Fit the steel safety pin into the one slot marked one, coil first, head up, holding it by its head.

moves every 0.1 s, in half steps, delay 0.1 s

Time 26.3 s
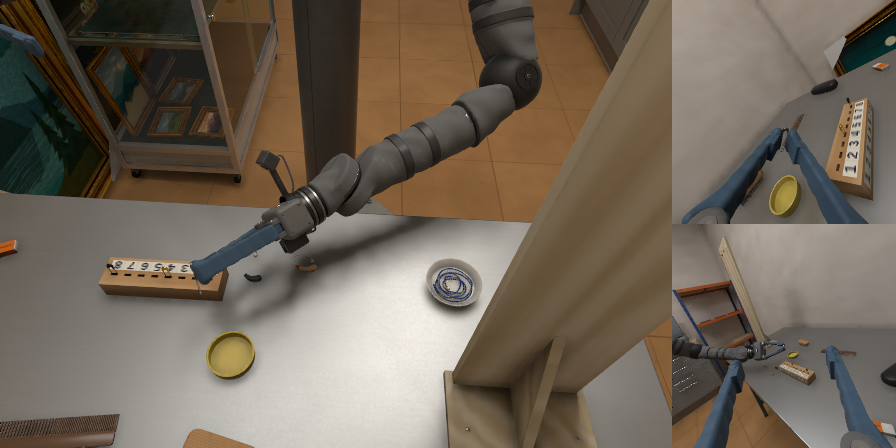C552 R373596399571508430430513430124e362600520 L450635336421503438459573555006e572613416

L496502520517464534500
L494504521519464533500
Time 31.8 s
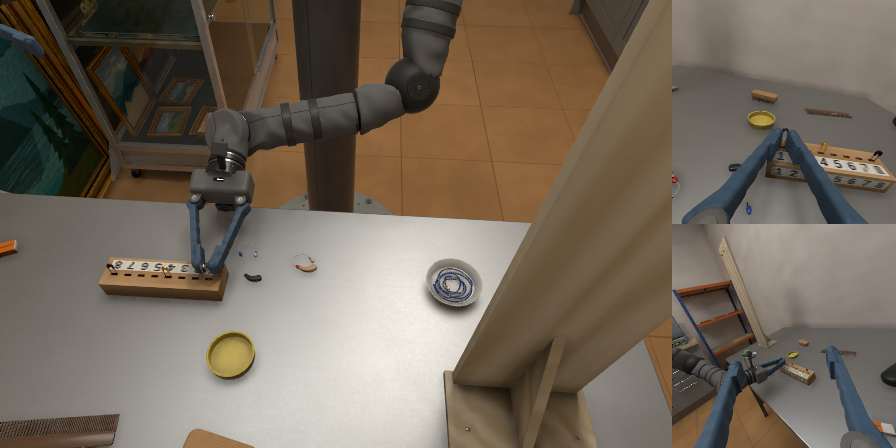C552 R373596399571508430430513430124e362600520 L448650346493522403400500508006e533622427

hold
hold
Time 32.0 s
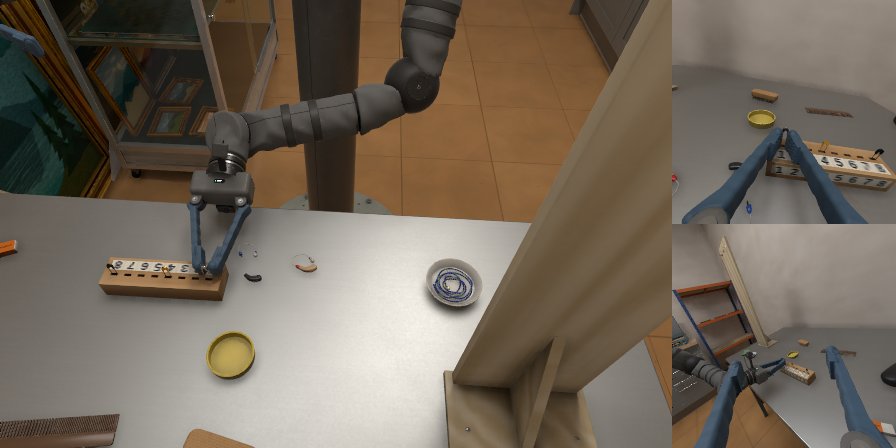C552 R373596399571508430430513430124e362600520 L448651346493522403400500508006e533622427

hold
L500500500500500500508
hold
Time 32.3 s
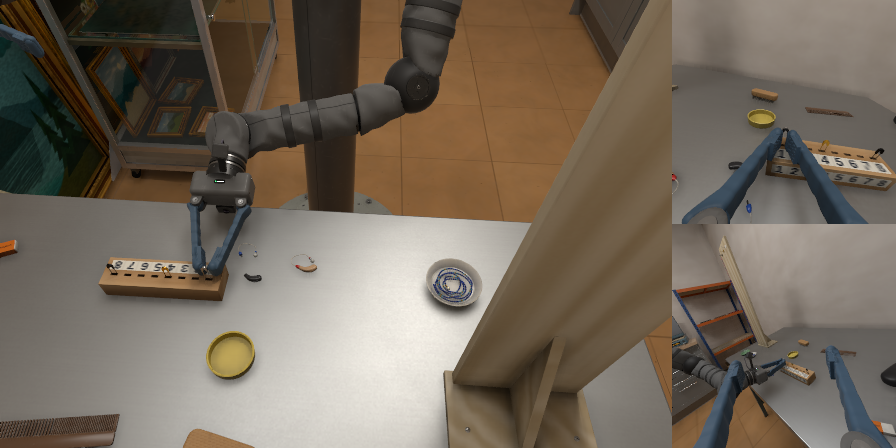C552 R373596399571508430430513430124e362600520 L448651346493522403400500508006e533622427

hold
hold
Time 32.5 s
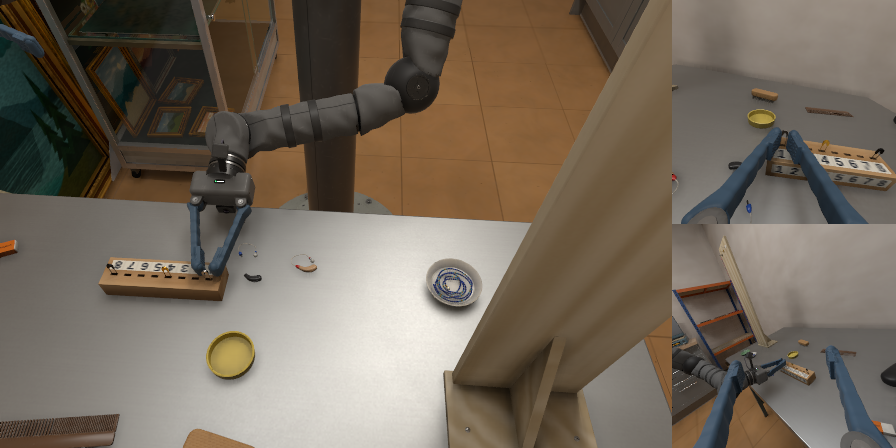C552 R373596399571508430430513430124e362600520 L448651346493522403400500508014e533622427

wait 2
L502500504
L503500510
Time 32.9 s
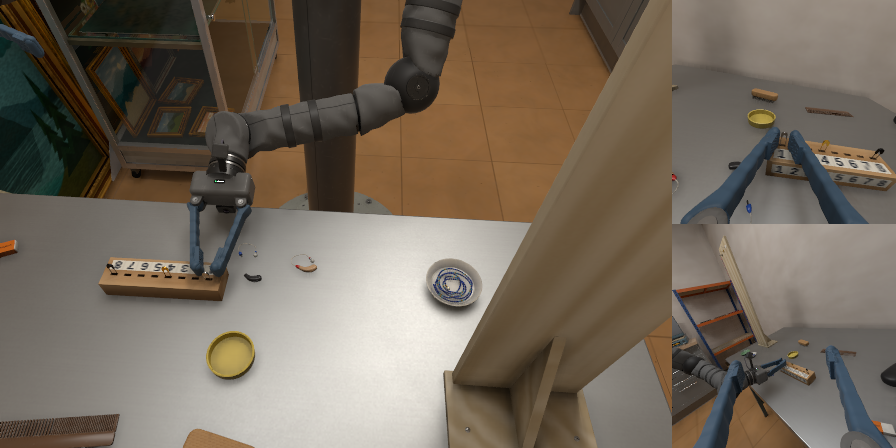C552 R373596399571508430430513430124e362600520 L448651346493522403400500508014e533622427

L503494519
L502484528504500500500
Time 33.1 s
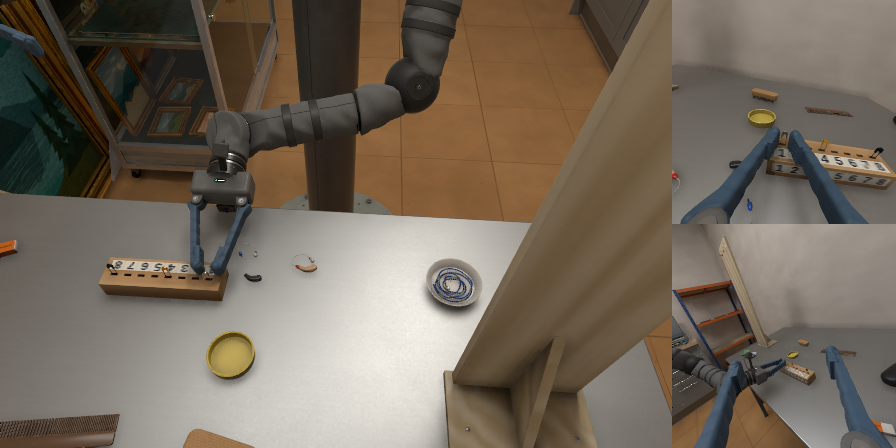C552 R373596399571508430430513430124e362600520 L448651347493522403400500508014e534622427

L502468537513500500536e512508507
L502448541523500497500
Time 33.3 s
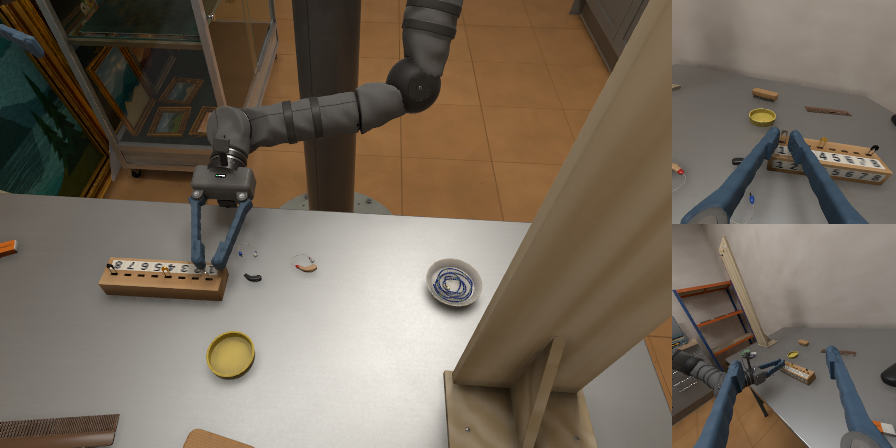C552 R373596399571508430430514430124e362600520 L448650349493524403400500508014e534623428

L503432543532500498500
L503418543538500497500
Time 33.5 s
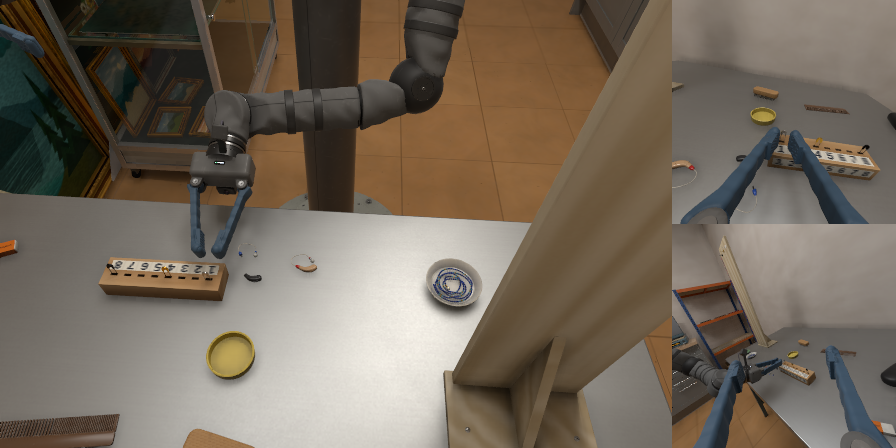C552 R373596399571508430430513430124e362600520 L449645353493530405400500508018e536623428

L503416538540498496500
L502418532540500496500
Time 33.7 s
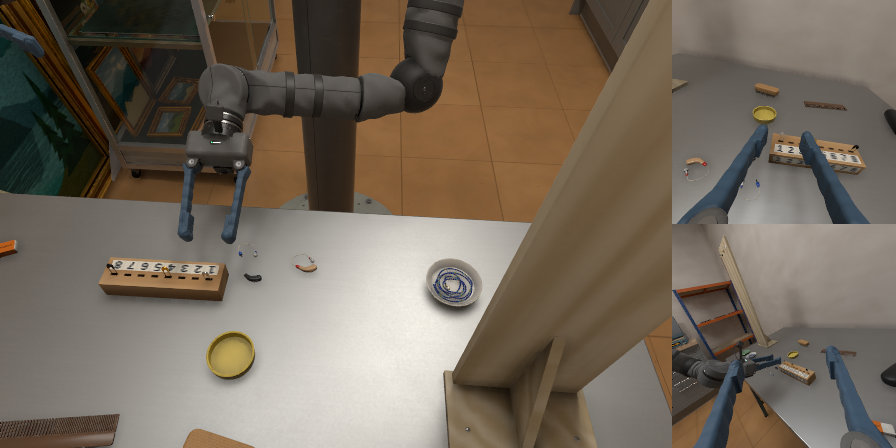C552 R373596399571508430430513430124e362600520 L449639356493540409400500508050e535624430

L503434523536500496500
L502452517526500498500
